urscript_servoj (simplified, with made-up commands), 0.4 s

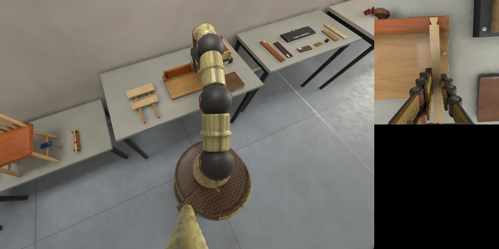R joints 38 57 13 50 -1 59 -20, 660 -488 147, -1 -1 -100, -29 -96 1, 13. Torso joints 316. Base. Camera 27 145 987, 33 -28 -90, -64 -77 0
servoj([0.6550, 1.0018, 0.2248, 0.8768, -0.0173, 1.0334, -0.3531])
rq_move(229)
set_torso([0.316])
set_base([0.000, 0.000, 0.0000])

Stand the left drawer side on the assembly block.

servoj([0.6540, 1.0485, 0.2398, 0.8590, -0.0179, 0.9877, -0.3511])
rq_move(255)
